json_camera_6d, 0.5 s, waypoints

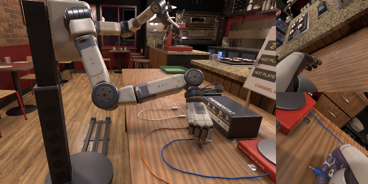R 218 174 574, -2 95 32, 6 32 -95, 0, tips 18 37 105, 19 56 107, 6 43 69, -9 40 61, -21 40 55. L 216 -320 1029, -2 95 32, -93 10 -35, 96, tips 15 12 123, 21 -106 124, 4 -106 125, -13 -107 122, -28 -104 102. Base. Camera 347, 2 -95 -32
{"right": {"position": [0.218, 0.174, 0.574], "rotation": [0.998, 0.002, 0.060, 0.056, 0.321, -0.945], "gripper": 0.000, "thumb": [0.018, 0.037, 0.105], "index": [0.019, 0.056, 0.107], "middle": [0.006, 0.043, 0.069], "ring": [-0.009, 0.040, 0.061], "little": [-0.021, 0.040, 0.055]}, "left": {"position": [0.216, -0.320, 1.029], "rotation": [0.365, 0.301, -0.881, -0.931, 0.099, -0.352], "gripper": 0.096, "thumb": [0.015, 0.012, 0.123], "index": [0.021, -0.106, 0.124], "middle": [0.004, -0.106, 0.125], "ring": [-0.013, -0.107, 0.122], "little": [-0.028, -0.104, 0.102]}, "base": [0.000, 0.000, 0.000]}

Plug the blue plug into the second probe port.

{"right": {"position": [0.263, 0.142, 0.598], "rotation": [0.998, -0.021, 0.061, 0.065, 0.322, -0.944], "gripper": 0.000, "thumb": [0.020, 0.054, 0.094], "index": [0.023, 0.039, 0.095], "middle": [0.006, 0.043, 0.064], "ring": [-0.010, 0.041, 0.057], "little": [-0.021, 0.041, 0.052]}, "left": {"position": [0.216, -0.320, 1.029], "rotation": [0.365, 0.300, -0.882, -0.931, 0.099, -0.351], "gripper": 0.096, "thumb": [0.015, 0.012, 0.123], "index": [0.021, -0.106, 0.124], "middle": [0.004, -0.106, 0.125], "ring": [-0.013, -0.107, 0.122], "little": [-0.028, -0.104, 0.102]}, "base": [0.000, 0.000, 0.000]}
